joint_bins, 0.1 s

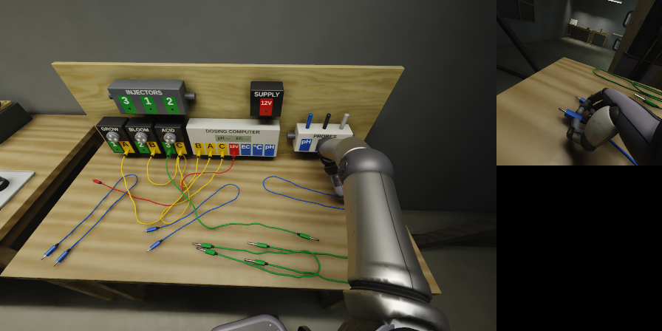R joints 99 27 3 47 144 92 20, 425 -446 11, -18 -53 -83, -94 33 -1, 2, tips 14 28 90, 15 47 92, 6 37 53, -9 35 47. Torso joints 711. Base. Head -12 48. Camera 129 -19 603, 65 -14 -74, -21 -98 0

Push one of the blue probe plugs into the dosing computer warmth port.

134 125 125 132 125 133 132 0 128 128 128 128 127 128 128 128 128 128 128 128 128 128 128 128 128 128
